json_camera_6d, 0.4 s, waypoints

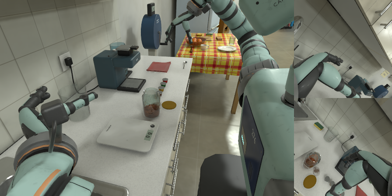R 129 -234 739, 5 85 52, -96 -11 26, 78, tips 13 -10 103, 16 89 104, 3 72 103. L -142 -6 317, 24 -52 82, 97 8 -24, 81, tips 13 10 103, 18 -89 104, 3 -89 105. Camera 517, -5 -85 -52
{"right": {"position": [0.129, -0.234, 0.739], "rotation": [-0.282, 0.514, -0.810, -0.958, -0.109, 0.264], "gripper": 0.078, "thumb": [0.013, -0.010, 0.103], "index": [0.016, 0.089, 0.104], "middle": [0.003, 0.072, 0.103]}, "left": {"position": [-0.142, -0.006, 0.317], "rotation": [-0.062, -0.849, -0.525, 0.969, 0.076, -0.236], "gripper": 0.081, "thumb": [0.013, 0.010, 0.103], "index": [0.018, -0.089, 0.104], "middle": [0.003, -0.089, 0.105]}}

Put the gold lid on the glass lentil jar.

{"right": {"position": [0.129, -0.234, 0.739], "rotation": [-0.282, 0.514, -0.810, -0.958, -0.110, 0.264], "gripper": 0.061, "thumb": [0.013, -0.010, 0.103], "index": [0.014, 0.089, 0.104], "middle": [0.005, 0.037, 0.066]}, "left": {"position": [-0.141, -0.006, 0.317], "rotation": [-0.061, -0.848, -0.526, 0.969, 0.076, -0.235], "gripper": 0.081, "thumb": [0.013, 0.010, 0.103], "index": [0.018, -0.089, 0.104], "middle": [0.003, -0.089, 0.105]}}
